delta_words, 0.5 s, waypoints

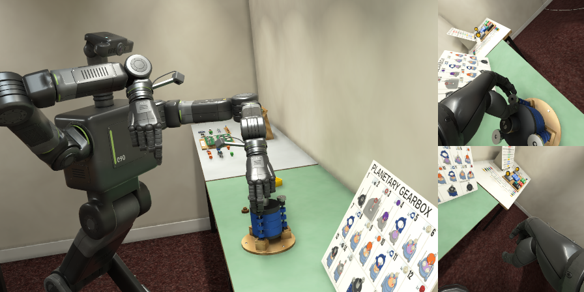R -182 275 1062, 0 100 0, 21 0 -98, 21, tips 15 22 124, 15 72 126, 6 44 74, -10 40 66, -22 39 59. L 48 487 1210, 0 100 1, 2 -1 100, 19, tips 16 -29 124, 24 -62 125, 7 -64 125, -10 -40 59, -21 -40 53. Base. Camera 628, -3 24 97, 99 12 0

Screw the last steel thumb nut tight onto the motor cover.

R right 0 close 1t500500500i500499500m500500500r500500500l500499499 L right 1 down 1 cw 53 close 15t499489497i499504499m500505498r499498497l500499498 B500500500
